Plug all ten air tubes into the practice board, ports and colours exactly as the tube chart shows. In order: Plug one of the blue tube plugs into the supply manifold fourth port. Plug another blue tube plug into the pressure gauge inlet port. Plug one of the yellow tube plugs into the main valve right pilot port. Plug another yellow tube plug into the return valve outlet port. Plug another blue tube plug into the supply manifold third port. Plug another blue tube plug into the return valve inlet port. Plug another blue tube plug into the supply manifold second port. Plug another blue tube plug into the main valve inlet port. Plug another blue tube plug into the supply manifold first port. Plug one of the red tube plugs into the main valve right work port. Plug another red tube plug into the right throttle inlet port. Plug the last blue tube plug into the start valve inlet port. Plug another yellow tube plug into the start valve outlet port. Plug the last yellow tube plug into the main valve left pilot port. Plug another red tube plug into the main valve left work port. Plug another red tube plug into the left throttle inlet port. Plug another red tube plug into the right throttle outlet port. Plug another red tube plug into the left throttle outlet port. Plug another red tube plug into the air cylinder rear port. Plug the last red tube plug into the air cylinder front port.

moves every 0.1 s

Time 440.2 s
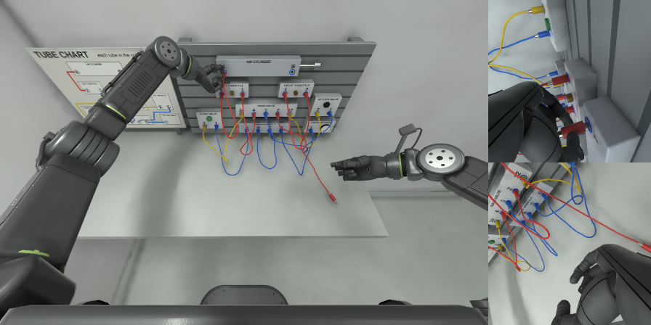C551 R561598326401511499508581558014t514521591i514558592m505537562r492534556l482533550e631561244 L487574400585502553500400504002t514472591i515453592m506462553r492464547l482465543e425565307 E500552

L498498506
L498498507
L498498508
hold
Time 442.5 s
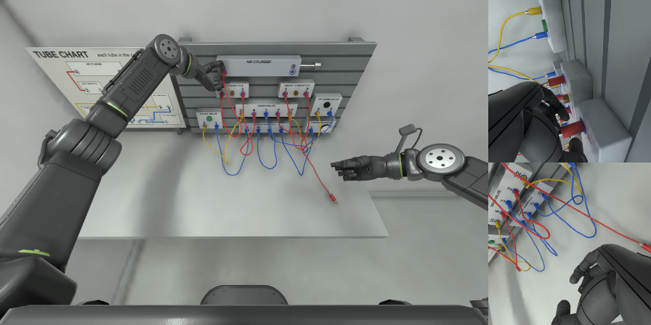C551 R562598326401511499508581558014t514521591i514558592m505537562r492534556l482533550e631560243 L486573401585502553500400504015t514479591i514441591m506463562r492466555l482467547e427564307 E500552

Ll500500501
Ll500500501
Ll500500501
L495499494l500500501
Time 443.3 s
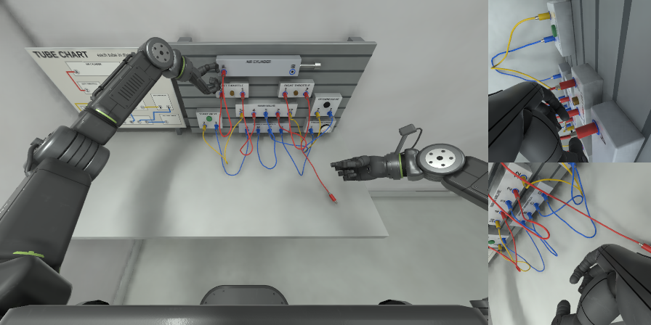C551 R561598326401511498508581558014t514521591i514558592m505537562r492534556l482533550e631560243 L482573395584502554500400504014t514479590i514442592m506464563r492466555l482467550e419567304 E500552

L471499446499509500500
L474500432499515501500
L481500422499519501500
L492501418500522501500
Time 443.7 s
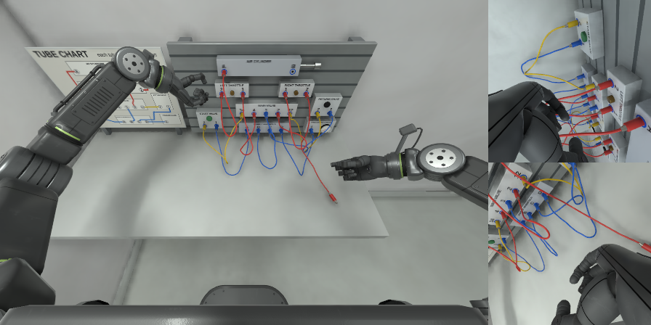C551 R562598326401511498508581558014t514521591i514558592m505537562r492534556l482533550e631560243 L475573376590503543501400505014t514479590i514442592m506464563r492466555l482467550e403569293 E500552

L501502417500522500500
L507501417500522499500
L509501417500521499500
L507500430500518499500e478499473
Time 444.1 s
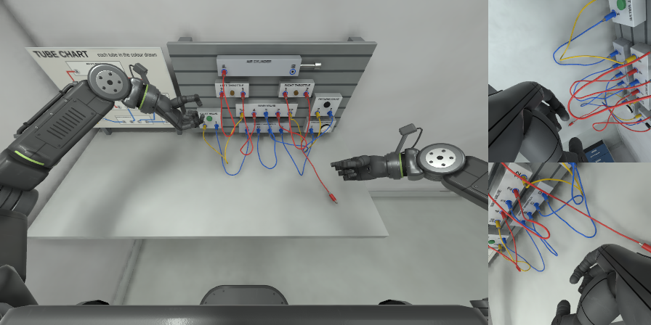C551 R562598326401511498508581558014t514521591i514558592m505537562r492534556l482533550e631561243 L476573349597503523502400504014t514479590i514442592m506464563r492466555l482467550e392572282 E500552

L504500454
hold
hold
hold
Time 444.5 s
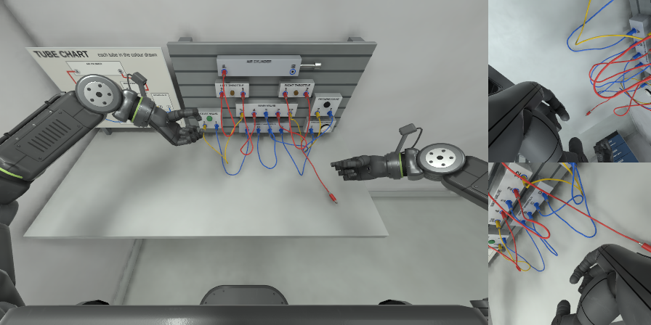C551 R562598326401511499508581558014t514521591i514558592m505537562r492534556l482533550e631561244 L478574338599502513502400504014t514479590i514442592m506464563r492466555l482467550e389571277 E500552

hold
hold
B500494501
B501484503
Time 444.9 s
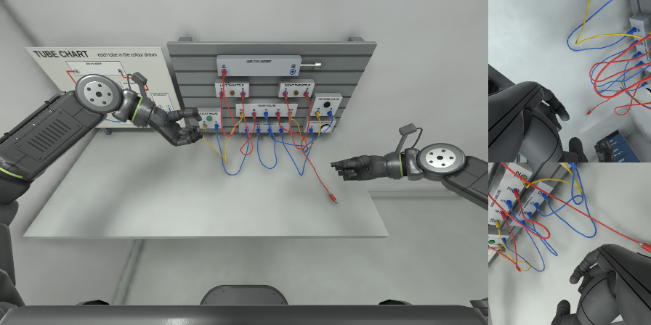C551 R562597326401511499508581558014t514521591i514558592m505537562r492534556l482533550e632561244 L478574338599502513501400504014t514479590i514442592m506464563r492466555l482467550e389571277 E500552

B503472506
B504462507
B504452509
B505445510
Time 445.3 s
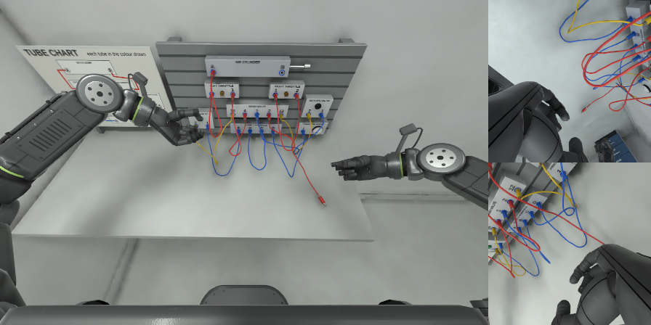C551 R562598326401511499508581558014t514521591i514558592m505537562r492534556l482533550e632561243 L478574338599502512502400504014t514479590i514442592m506464563r492466555l482467550e390571277 E500552

B506439512
B506436512
B505435513
B505437512
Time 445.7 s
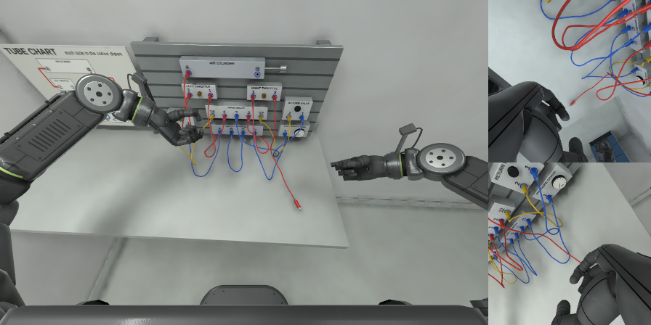C551 R562598326401511499508581558014t514521591i514558592m505537562r492534556l482533550e631561243 L478574338599502512502400504014t514479590i514442592m506464563r492466555l482467550e389571277 E500552

B505441511
B505447510
B504454509
B504463507
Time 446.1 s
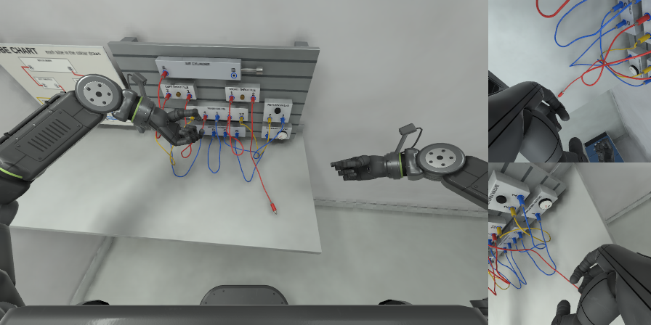C551 R561598326401510498508581558014t514521591i514558592m505537562r492534556l482533550e630561244 L477574338599502512502400504014t514479590i514442592m506464563r492466555l482467550e388571277 E500552

B502474505
B501486503
hold
hold
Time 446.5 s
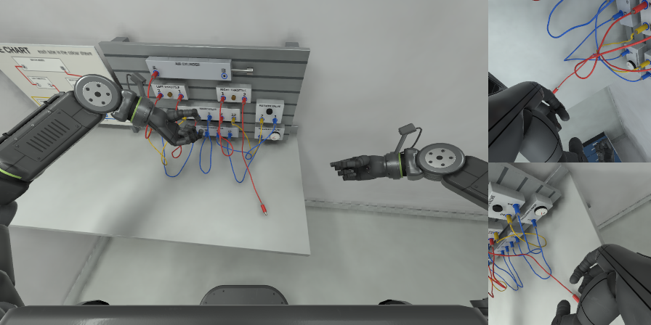C551 R561598326401511498508581558014t514521591i514558592m505537562r492534556l482533550e630560244 L477573338599502513502400504014t514479590i514442592m506464563r492466555l482467550e387571277 E500552

hold
hold
hold
hold
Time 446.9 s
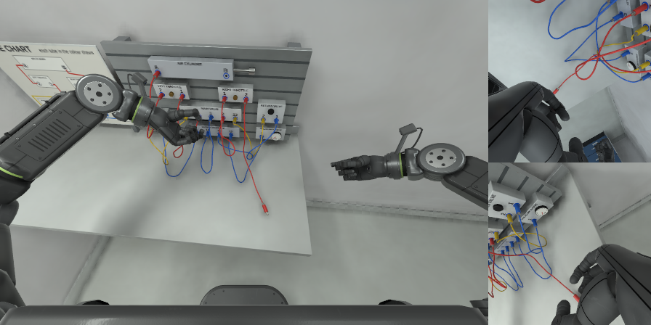C551 R562598326401511499508581558014t514521591i514558592m505537562r492534556l482533550e631561244 L478574338599502512502400504014t514479590i514442592m506464563r492466555l482467550e389571277 E500552

hold
hold
L511519497513500507500
L524537494526500514500
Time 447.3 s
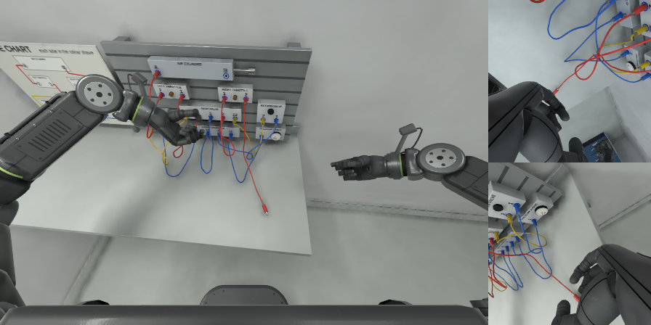C551 R562598326401511499508581558014t514521591i514558592m505537562r492534556l482533550e631561244 L478575338599503513503400502014t514479590i514442592m506464563r492466555l482467550e389571277 E500552

L533549492537503518500
L535549492541507519500
L533547493542512518500
L531544493542516517500
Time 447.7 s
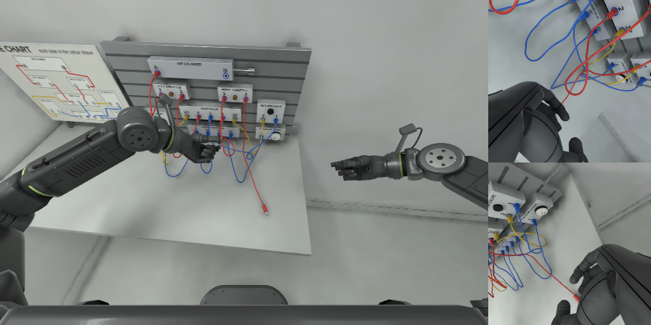C551 R562598326401511499508581558014t514521591i514558592m505537562r492534556l482533550e631561244 L489591336598519511522411460014t514479590i514442592m506464563r492466555l482467550e391577278 E500552

L529542494541520517500
L528540494539523516500
L526538494537526516500
L525537494536528515500e513511507
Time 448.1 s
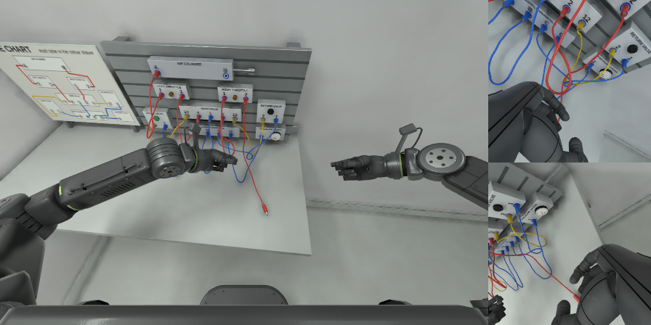C551 R562598326401511499508581558014t514521591i514558592m505537562r492534556l482533550e631561244 L498605334594534499520441422014t514479590i514442592m506464563r492466555l482467550e396585279 E500552

L523536494534530515500
L522535494533532515500
L520533494531534516500
L520533494529535517500
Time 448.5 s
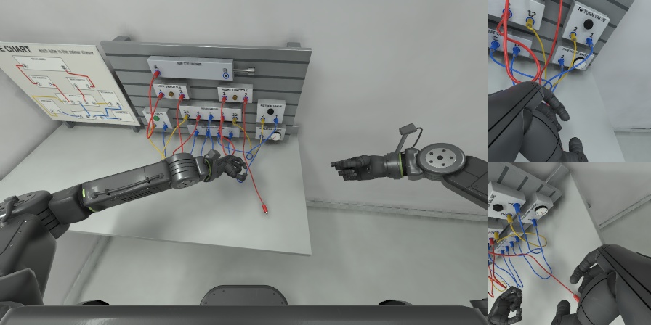C551 R562598326401511499508581558014t514521591i514558592m505537562r492534556l482533550e631561244 L505617332584552484496475403014t514479590i514442592m506464563r492466555l482467550e400586283 E500552

L519532494527536517500
L518531494525537518500
L516530493523537519500e528465539
L515530492521538520500e534460541
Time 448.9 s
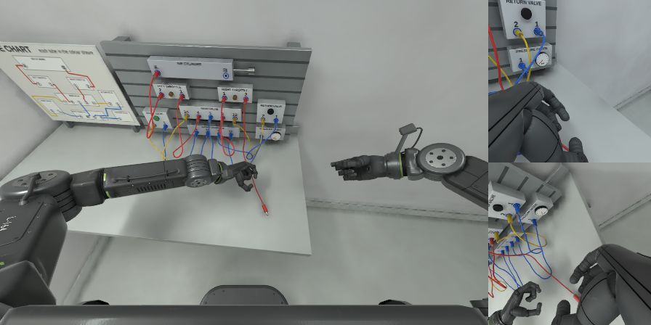C551 R562598326401511499508581558014t514521591i514558592m505537562r492534556l482533550e631560244 L511628330562573471459499409014t514479590i514442592m506464563r492466555l482467550e407579292 E500552

L514533490519538522500e542461540
L513535489517536522500e546468535
L509526491512526516500e537479524
L504514494507515509500
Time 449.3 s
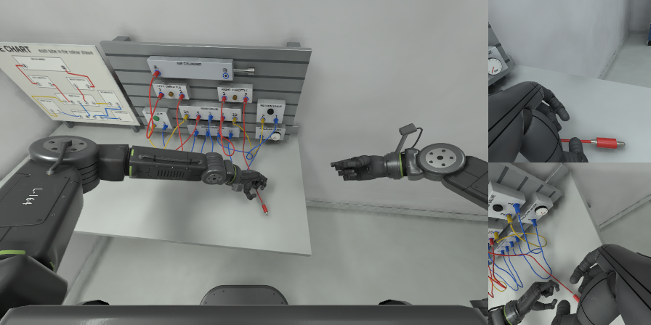C551 R561598326401511499508581558014t514521591i514558592m505537562r492534556l482533550e631560243 L515639326531590468427501431014t514479590i514442592m506464563r492466555l482467550e419569304 E500552

hold
L499501498
hold
hold
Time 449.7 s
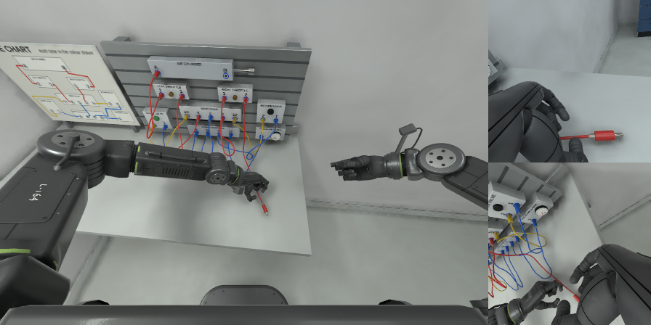C551 R561598326401511499508581558014t514521591i514558592m505537562r492534556l482533550e631560244 L515641326527591469424500435014t514479590i514442592m506464563r492466555l482467550e421567305 E500552

L507506491500498500500t500499500i500501500m500500499
L512513484501497500500t500496499i500504499m500500498r500500498l500500499
L515522480501496500500t500499500i500501500m499500500r500500501l500501500
L513526482t500497499i500503499m500500499r500500499l500500499
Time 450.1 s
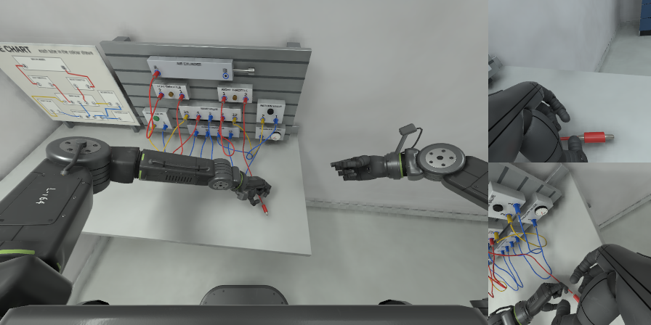C551 R561598326401511499508581558014t514521591i514558592m505537562r492534556l482533550e631560243 L518644322527592470425500434011t514477590i514444591m505464562r492466555l482467549e422573304 E500552

L509526487t500501500i500501500m500500501r500500501l500500501
L504521493500499500500t500498499i500503499m500500499r500500499l500500499
L501513496500499500500t500501501i500499501m500500501r500500501l500500501
L500506498
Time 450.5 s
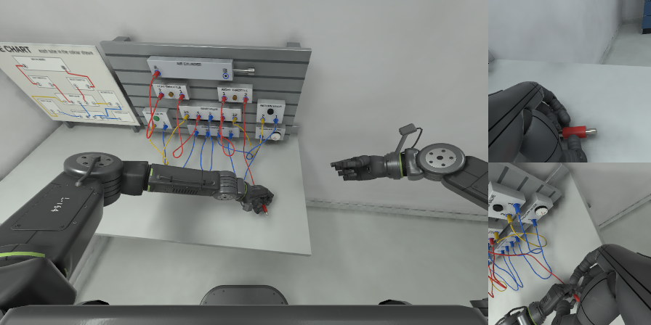C551 R561598326401511499508581558014t514521591i514558592m505537562r492534556l482533550e631561243 L520652320527592471426500433009t514476590i515445591m505464561r492466555l482467549e425580302 E500552

hold
hold
hold
hold
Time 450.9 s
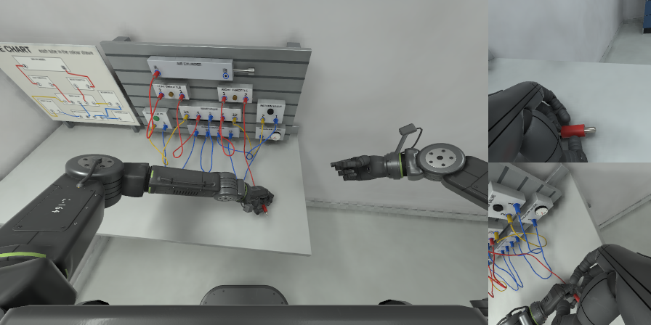C551 R561598326401511499508581558014t514521591i514558592m505537562r492534556l482533550e631561244 L521652319527592471427500432011t514477591i515444592m505464562r492466556l482467550e425581302 E500552

hold
Lt500496500i500505500
Lt500495500
Li500505500
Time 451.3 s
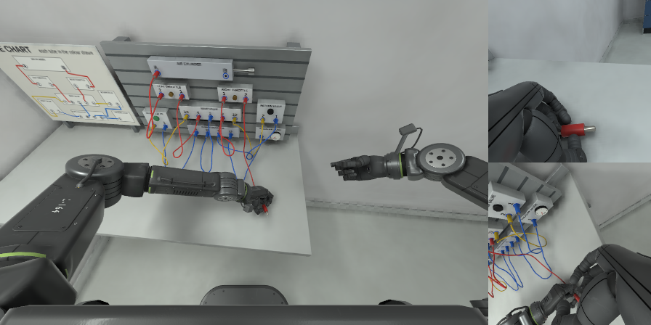C551 R561598326401511499508581558014t514521591i514558592m505537562r492534556l482533550e631561244 L521652319527592471427500432006t514474591i515447592m505464562r492466556l482467550e425581301 E500552

Li501505500
Lt500502499i500502499
Lt501495497i502507496m500500498r500500498l500500499
Lt502488494i503512493m500500497l501500498
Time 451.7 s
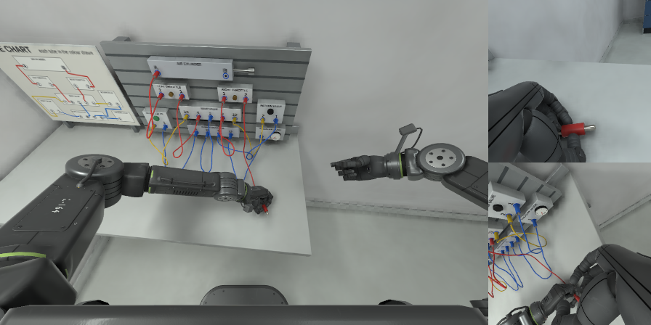C551 R561598326401511499508581558014t514521591i514558592m505537562r492534556l482533550e631561244 L521652319527592471427500432004t514474590i515450591m505464562r492466555l482467550e425581301 E500552

Lt502485493i503514492r500500497
Lm500500497l501500498
Lt502485492r500500498l500500498
Li502513493m500500497r500500498l500500498
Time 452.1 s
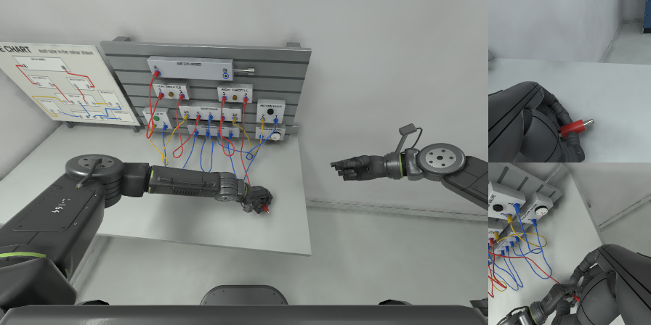C551 R561598326401511499508581558014t514521591i514558592m505537562r492534556l482533550e631561244 L521652319527592471427500432002t514472590i516453590m505464558r492467552l483467547e425581301 E500552

Lr500500498l500500498
L499498499m500500497r500500498
L499494499i503513492r500500498l500499498
L499488499
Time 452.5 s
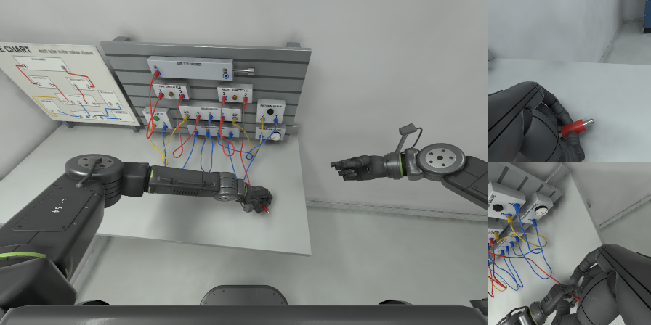C551 R561598326401511499508581558014t514521591i514558592m505537562r492534556l482533550e631561243 L521652319527592471427500432001t514472590i516453591m505464555r492467550l482467545e424581301 E500552

L499482499m500499498r500499498l500499498
L499481499
L499486499
hold
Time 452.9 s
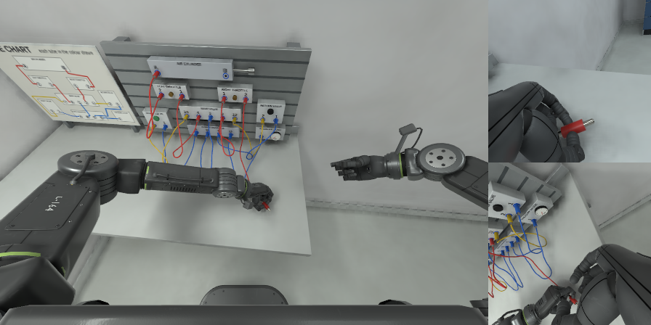C551 R561598326401511499508581558014t514521591i514558592m505537562r492534556l482533550e631561244 L520647320527592471427500432002t514472590i516453591m505463553r492466548l482466543e423578302 E500552

Lr499499499l500499499
hold
hold
L497488498493491498500
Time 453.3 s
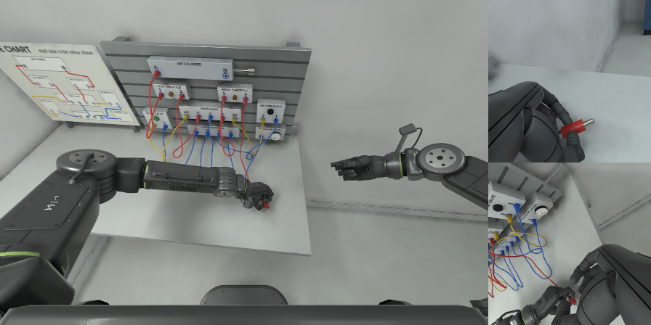C551 R561598326401511499508581558014t514521591i514558592m505537562r492534556l482533550e631561243 L520646319527592471427500432002t514472590i516453591m505463553r491465547l482465542e423578302 E500552

L495477498486483495500
L492467498481476493500
L490463499479473491500e476501488
L488460501478472491500e476498488
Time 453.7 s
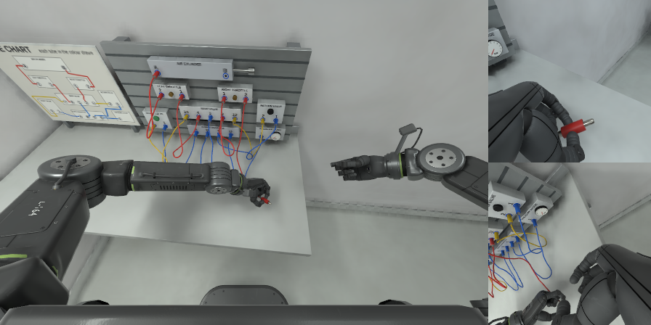C551 R561598326401511498508581558014t514521591i514558592m505537562r492534556l482533550e631561244 L519636319543582462446490416002t514472590i515453591m505463553r491465547l482465542e417578299 E500552

L486459504478472491500e476496488
L485459506477473491500e477494489
L483459508477473490500e477492489
L482458511477473489500
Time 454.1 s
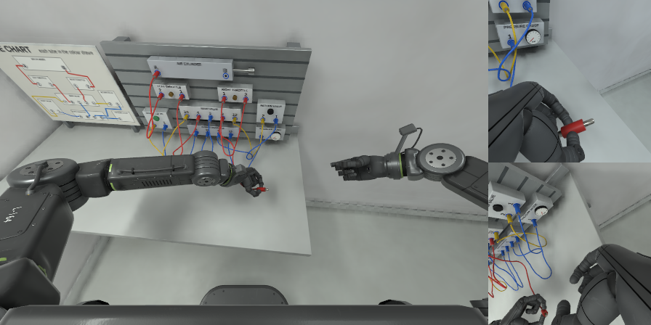C551 R562598326401511499508581558014t514521591i514558592m505537562r492534556l482533550e631561244 L515622321563566460472471408002t514472590i515453591m505463553r491465547l482465542e409577295 E500552

L481457513477473489500
L481457516477474489500
L481457518477474489500
L481457520477474489500
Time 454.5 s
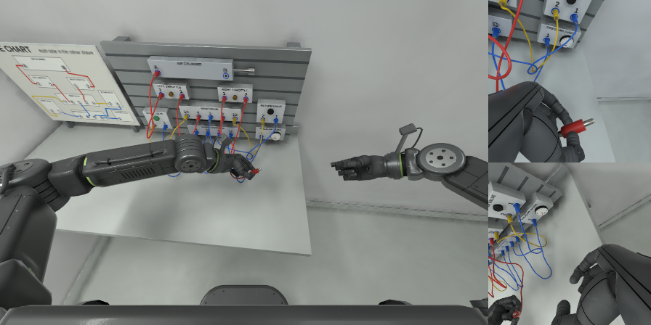C551 R562598326401511499508581558014t514521591i514558592m505537562r492534556l482533550e631561244 L509608327581548467494450413002t514472590i515453591m505463553r491465547l482465542e403574292 E500552

L481458522477474489500
L481459524477474489500
L480461527478474488500
L480462529477475488500
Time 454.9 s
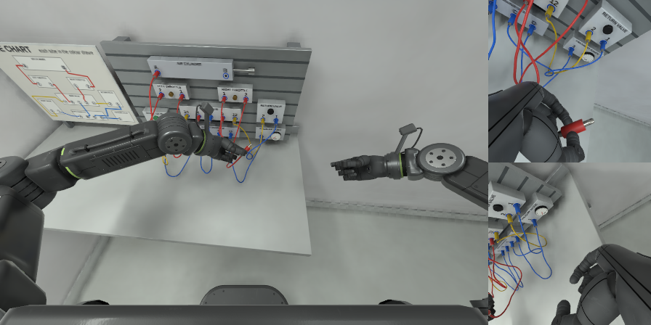C551 R562598326401511499508581558014t514521591i514558592m505537562r492534556l482533550e631561244 L504594336594530483510429430002t514472590i515453591m505463553r491465547l482465542e399570290 E500552

L480464531477475487500
L481466534477475487500e498487502
L483468537477475487500
L484471539477475487500
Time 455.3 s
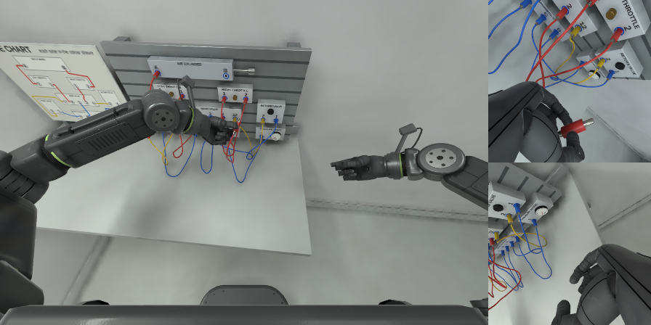C551 R562598326401511499508581558014t514521591i514558592m505537562r492534556l482533550e631561244 L498583348599514504515412454002t514472590i515453591m505463553r491465547l482465542e398566290 E500552

L485474541477475487500
L487478542477476487500
L488481543478477487500
L490485542480479487500
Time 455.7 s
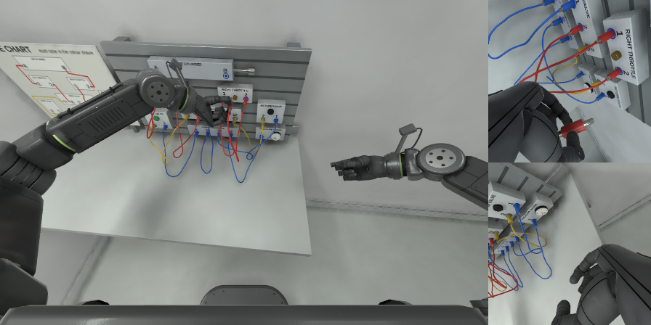C551 R562598326401511499508581558014t514521591i514558592m505537562r492534556l482533550e631561243 L494576363596504528509402482002t514472590i515453591m505463553r491465547l482465542e401564293 E500552

L492487542482481489500
L494491542486485491500
L496494543490489494500
L497497544495493496500
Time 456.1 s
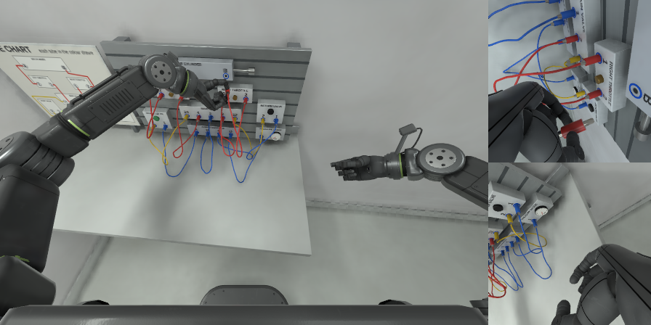C551 R562598326401511499508581558014t514521591i514558592m505537562r492534556l482533550e631560243 L492573378591500542501400499002t514472590i515453591m505463553r491465547l482465542e407564298 E500552

L498499542
L499500530
L499500516500499500500
hold
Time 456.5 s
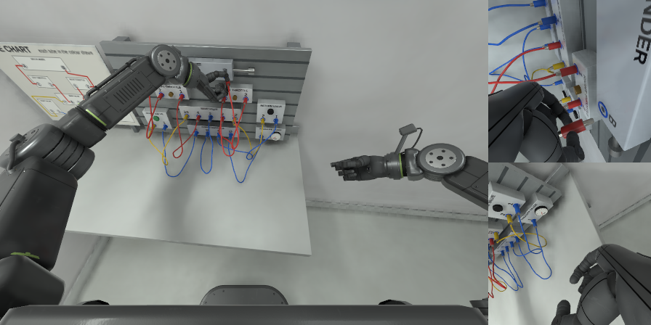C551 R561598326401511499508581558014t514521591i514558592m505537562r492534556l482533550e631560243 L491573387590500544500400500002t514472590i515453591m505463553r491465547l482465542e415563303 E500552

hold
hold
hold
L498500502496499500500
L496501505493499500500
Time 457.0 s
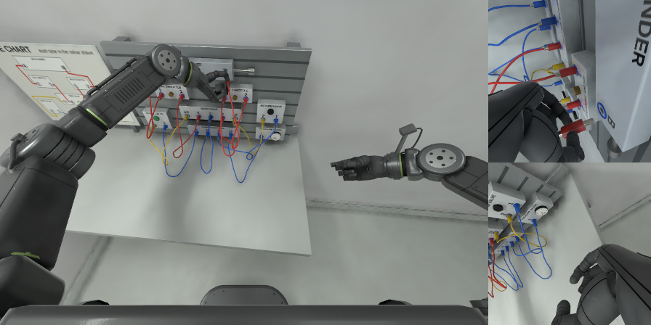C551 R562598326401511499508581558014t514521591i514558592m505537562r492534556l482533550e631560243 L491573387589500545500400501002t514472590i515453591m505463553r491465547l482465542e416563303 E500552

L496501506493499499500
L497501505
L498500503498500500500
hold
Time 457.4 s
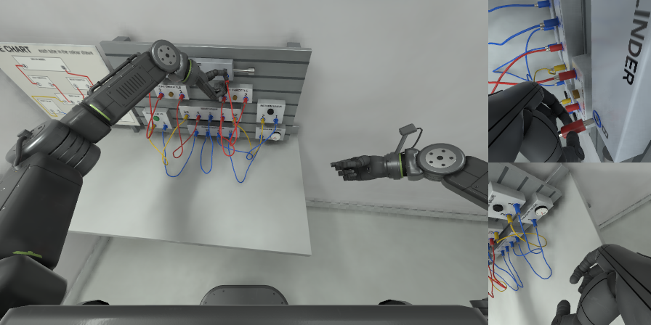C551 R561598326401511499508581558014t514521591i514558592m505537562r492534556l482533550e631560243 L490574390589503545499400507002t514472590i515453591m505463553r491465547l482465542e418562304 E500552

Lt502487493i503514491m500499500r500499500
hold
hold
L498499501
L498499503
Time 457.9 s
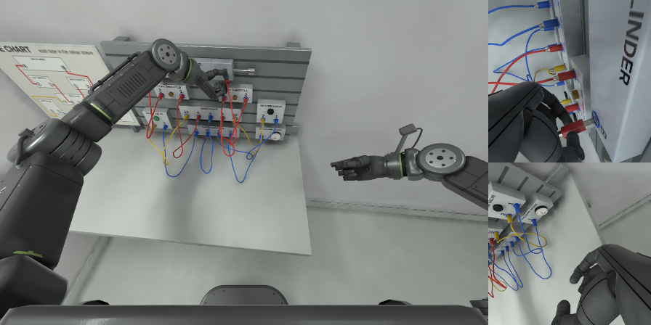C551 R562598326401511499508581558014t514521591i514558592m505537562r492534556l482533550e631560243 L490574390589503545500400507002t514472590i516453591m505462553r491464547l482465542e419562305 E500552

L498499504
hold
L497499501
L496498500
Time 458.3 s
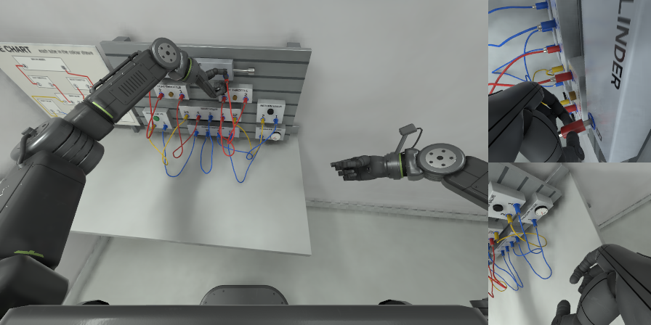C551 R561598326401511499508581558014t514521591i514558592m505537562r492534556l482533550e631560243 L490574391589503545500400507002t514472590i516453591m505462553r491464547l482465542e419562305 E500552

L494498501e499495500
L494498501
hold
hold
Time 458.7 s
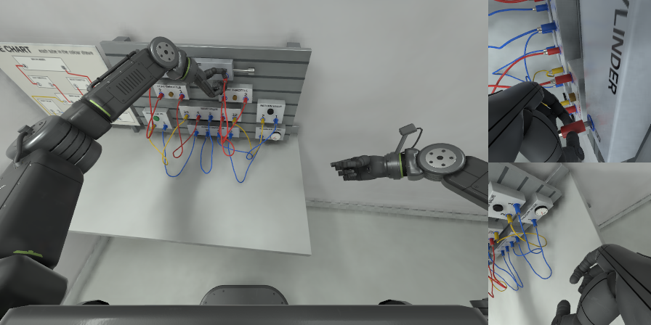C551 R561598326401511499508581558014t514521591i514558592m505537562r492534556l482533550e631560244 L489573391589503545500400507002t514472590i516453591m505462553r491464547l482465542e419560305 E500552

Lt502485492i503514492
hold
hold
L497499500
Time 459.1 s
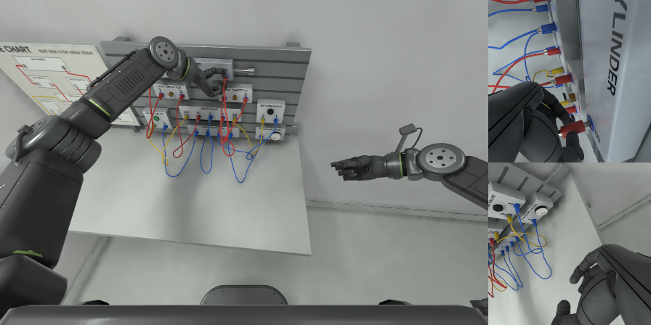C551 R561598326401511499508581558014t514521591i514558592m505537562r492534556l482533550e631560244 L489573392589503545500400507002t514472590i515452591m505462553r491464547l482465542e419560305 E500552

L496499500t503481489i504518488
L497499501t503480488i504519487
L497499503
L498499504t504480487
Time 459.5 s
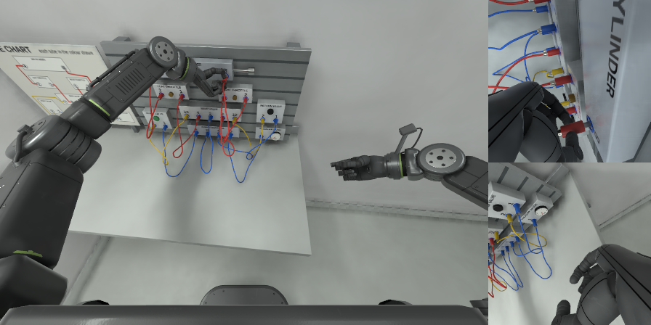C551 R561598326401511499508581558014t514521591i514558592m505537562r492534556l482533550e631560244 L488573392589503545500400508002t513471590i515452592m505462553r491464547l482465542e419560305 E500552

L498498506
L498498506
L499498507
L499498508
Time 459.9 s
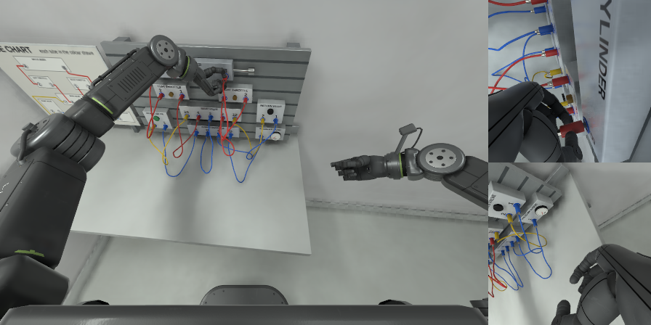C551 R561598326401511499508581558014t514521591i514558592m505537562r492534556l482533550e631561244 L488573394589503545500400508001t513471590i515452592m505462553r491464547l482465542e421560307 E500552

L499499508i505520486
L499499507
hold
hold
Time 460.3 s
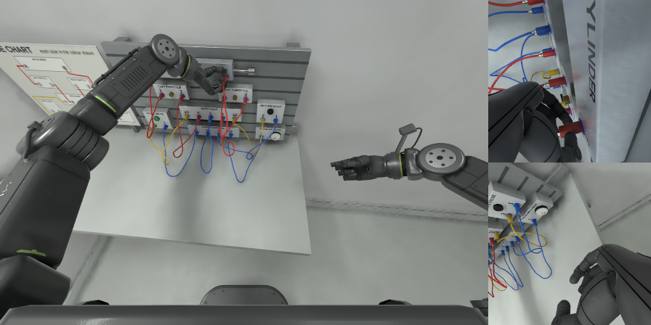C551 R562598327401511499508581558014t514521591i514558592m505537562r492534556l482533550e631561244 L489573395589503545500400508001t512471590i515452592m505462553r491464547l482465542e423560308 E500552

hold
L498498500t505482489i504519487
L498498498t504486493i503515491
L498498497t504489495i503513493
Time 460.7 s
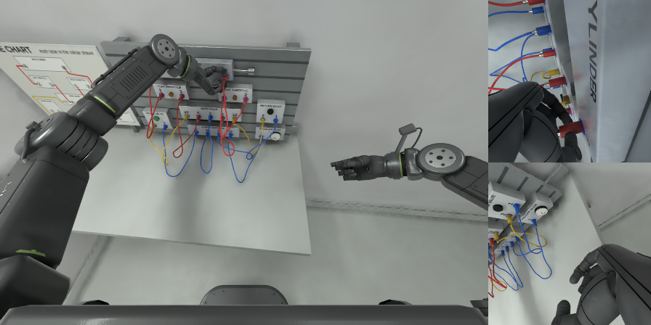C551 R562598327401511499508581558014t514521591i514558592m505537562r492534556l482533550e631561244 L488573394589503545500400508002t512471590i515452592m505462553r491464547l482465542e422560307 E500552

Lt503491496i502511495
Lt503492497i502509496
Lt503493497i502508496
Lt502494497i501508496
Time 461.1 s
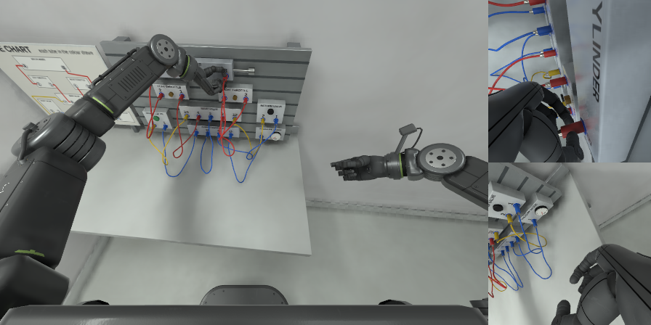C551 R562598326401511499508581558014t514521591i514558592m505537562r492534556l482533550e631560243 L488573394589503545500400508002t514472591i516452593m505462553r491464547l482465542e421560306 E500552

Li500507496
Lt501495498i500507497
Ll500500501
L499499499t501497498i501504497m500501502r500500501
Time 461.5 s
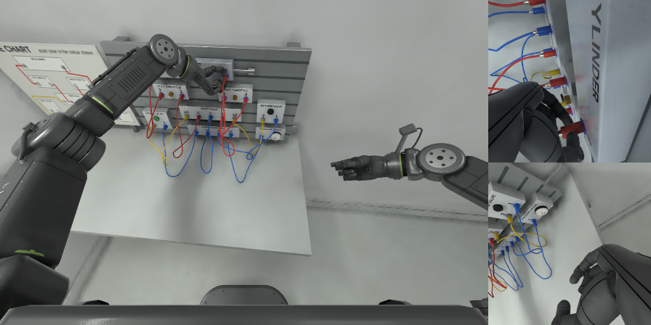C551 R562598326401511499508581558014t514521591i514558592m505537562r492534556l482533550e631560243 L488573394589503545500400507003t514472591i515451593m505462553r491464547l481465543e421560306 E500552

Lt501502499i500497498m500501505l501502504
Lt500507500i499492499m500502507r500503505l500501504
Lt500507501i499491500m500501507r500502507l501502505
Lt500506500i499493500
